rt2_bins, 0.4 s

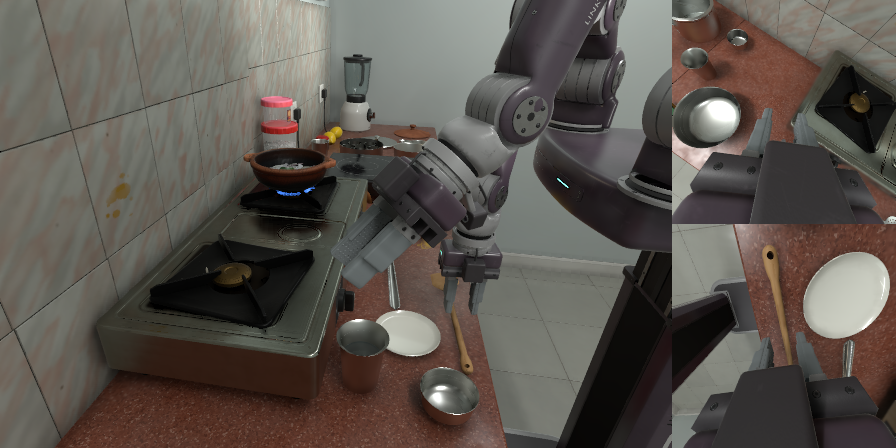R 281 112 56, -1 0 -100, 100 9 -1, 35. L 457 368 281, 64 29 -71, 42 -91 1, 34. Base. Camera 415 739 511, 14 -88 -44, -99 -17 2

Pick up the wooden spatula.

0 128 129 124 128 128 128 161 128 128 128 128 128 128 164 128 128 128
